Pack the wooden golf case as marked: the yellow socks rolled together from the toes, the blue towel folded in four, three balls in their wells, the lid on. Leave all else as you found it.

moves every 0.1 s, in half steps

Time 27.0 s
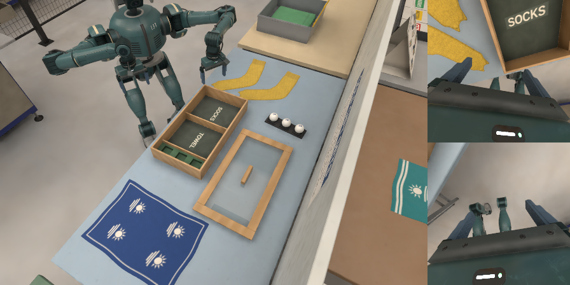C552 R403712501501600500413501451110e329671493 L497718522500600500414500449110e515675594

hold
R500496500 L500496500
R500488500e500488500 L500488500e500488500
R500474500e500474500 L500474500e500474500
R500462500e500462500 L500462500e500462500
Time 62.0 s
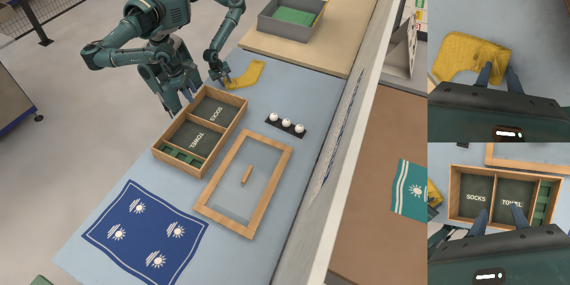C552 R475691460542590493484500401049e380654480 L515748546541591510412542479032e527663598

L507510501
L511508503500500500490
L514512504
L514510504500500500492
L510510501500500500492
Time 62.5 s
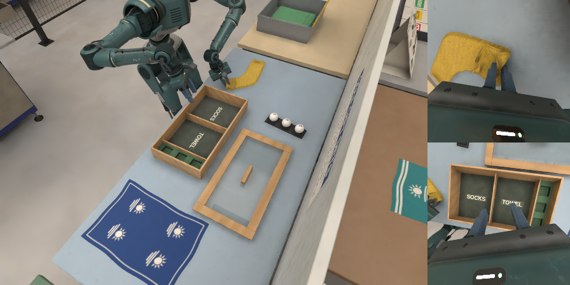C552 R475691460542590493484500401049e380654480 L516749547540591509411541479008e527663599

hold
L507506501
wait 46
L507504501
L510496501499500505500
L510486501496500516500
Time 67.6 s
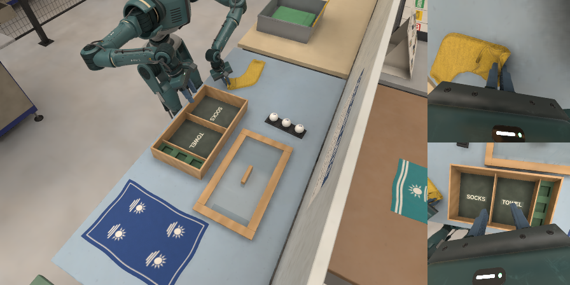C552 R475691460542590494484500401049e380654480 L518749547537592508410538479006e528663600

L511474503494500526500
L511466503493500532500
L513466502492500534500
L518472503492500534500
L521476504490500535500e527500551
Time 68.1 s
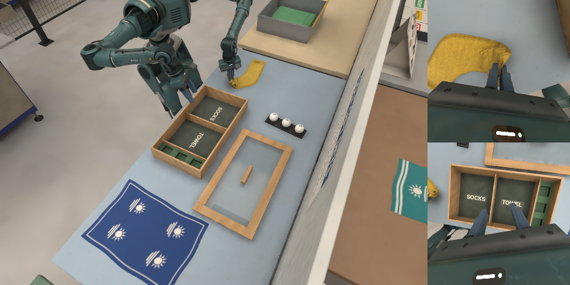C552 R475691460542590494484500401049e380654480 L522741548508600502403508477006e538661614

L524482505490500535500
L526486506492500534500
L526492506492500534500
L524496505490496535500
L522500506489494534500
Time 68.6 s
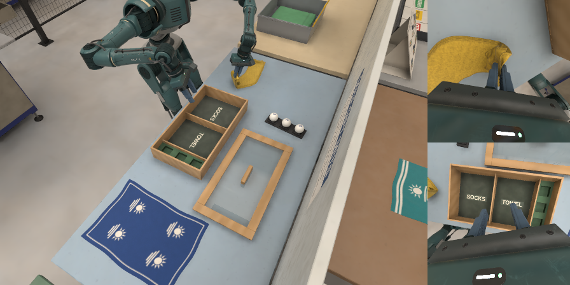C552 R475691460542590494484500401049e380653480 L528738550475596492407473476006e542666626

L522504506491494533500
L521506504491494533500
L518510503491492533500
L519512505491492533500
L518518503489492534500
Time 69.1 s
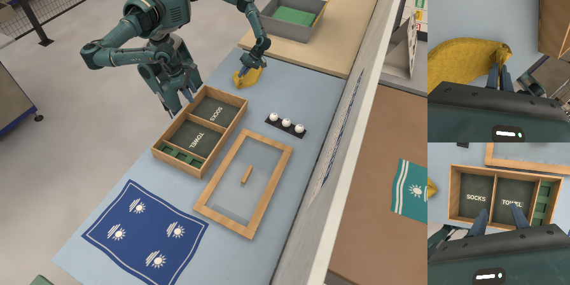C552 R475691460542590493484500401049e380653480 L534740551447583482421444474006e541676631

L515522503488490532500
L513520502492492526500
L511516503495494519516
L504510502496496509500
L500504500
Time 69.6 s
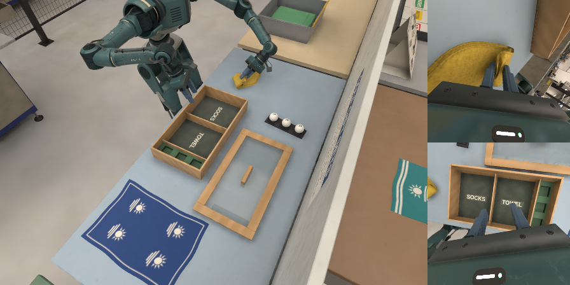C552 R475691460542590493484500401049e380653480 L536745552434570473435429474022e538684630

L500500500500500500500
L502498499502500499500
L512490505504500491500
L521480509506500483503
L517478506508502474500e519458512
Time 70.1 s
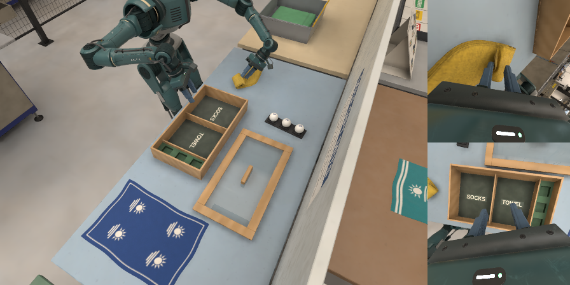C552 R475691460542590493484500401049e380653480 L539742553441577475429436472025e540681632

L507480501512504468506
R500500500 L498486497512506468500
L492490493511506466504
L485494490511508466500
L481494488511508466505
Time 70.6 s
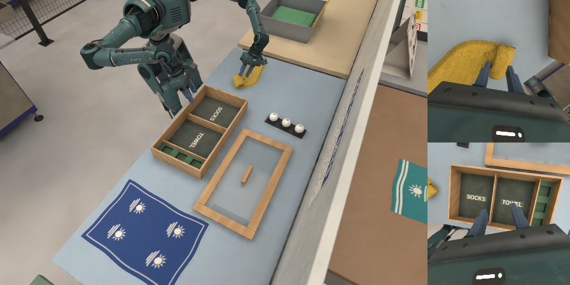C552 R475691460542590493484500401049e380653480 L537739551467594488411465472038e543670631

L480494486510508469500
L480492486510506469505
L480492486511506466500
L482494489510508469500
L486494492508506477500
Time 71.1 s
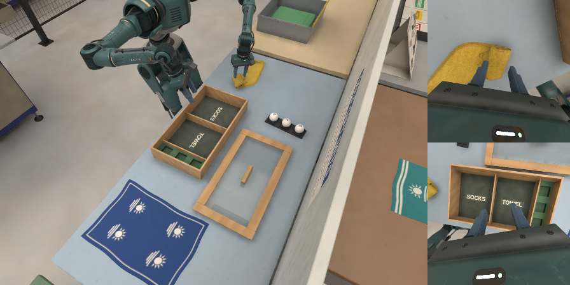C552 R475691460542590493484500401049e380653480 L532737547495600498403495476044e541662622

L492496493504504486500e494480481
L496498498503502494500
hold
L500500500500500500500
hold
hold
